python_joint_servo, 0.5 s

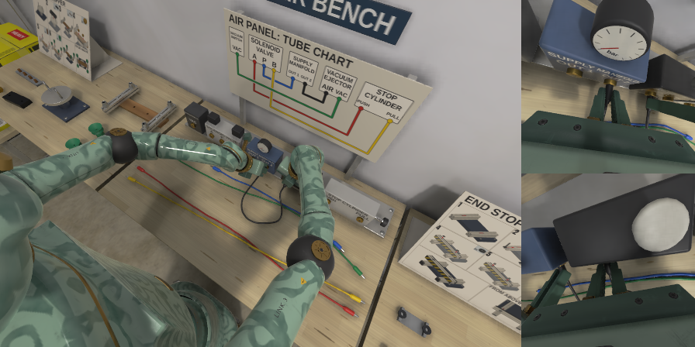R joints 77 10 -81 42 105 -82 -126, 626 -93 62, 10 22 -97, 0 -98 -22, 12. L joints 71 14 -87 70 59 -60 -90, 621 12 56, 54 -24 -80, 0 -96 29, 12. Torso joints 383. Base. Camera 193 -231 811, 46 27 -85, 56 -83 4
right.servo_j([1.343, 0.169, -1.421, 0.735, 1.836, -1.425, -2.196])
right.gripper.move(0.012)
left.servo_j([1.231, 0.237, -1.512, 1.226, 1.030, -1.043, -1.569])
left.gripper.move(0.012)
torso.move(0.383)
base.move(0.000, 0.000, 0.000)

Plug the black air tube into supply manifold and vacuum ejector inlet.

right.servo_j([1.343, 0.169, -1.420, 0.733, 1.838, -1.426, -2.196])
right.gripper.move(0.028)
left.servo_j([1.229, 0.238, -1.512, 1.231, 1.029, -1.047, -1.564])
left.gripper.move(0.028)
